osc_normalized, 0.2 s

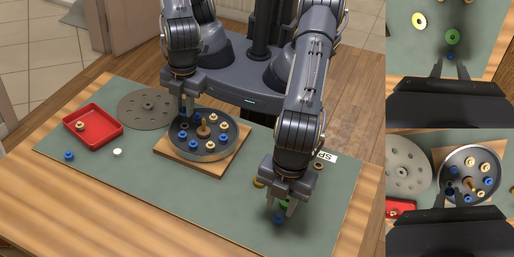R 458 -18 103, 0 0 -100, 0 100 0, 22. L 602 308 71, 0 0 -100, 3 100 0, 35. Base. Camera 1171 414 822, -63 -36 -69, -49 87 -1

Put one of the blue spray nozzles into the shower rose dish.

[-0.003, 0.001, -0.004, 0.000, 0.000, 0.000, 0.99, 0.000, 0.000, 0.000, 0.000, 0.000, 0.000, 0.37, 0.000, 0.000, 0.000]
